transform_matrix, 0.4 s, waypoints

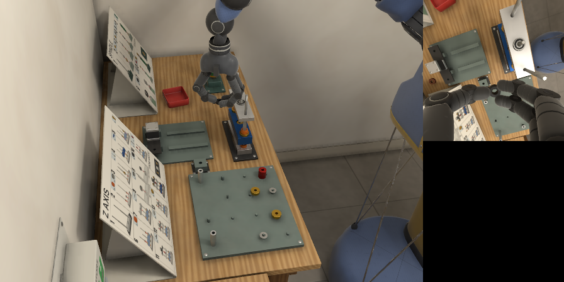R 762 -150 206, 0 1 -100, -93 36 0, 9, tips 0 -17 157, 15 15 160, -15 14 159. Base. Camera 961 933 976, -12 -76 -64, -99 16 0
matrix: -0.362 -0.932 0.003 0.762 -0.932 0.362 0.012 -0.150 -0.012 0.001 -1.000 0.206; gripper: 0.009; thumb: 0.000 -0.017 0.157; index: 0.015 0.015 0.160; middle: -0.015 0.014 0.159
base: 0.000 0.000 0.000

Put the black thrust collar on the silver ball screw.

matrix: -0.427 -0.904 -0.003 0.720 -0.904 0.427 0.008 -0.209 -0.006 0.006 -1.000 0.242; gripper: 0.000; thumb: 0.000 -0.015 0.156; index: 0.015 0.012 0.158; middle: -0.015 0.011 0.158
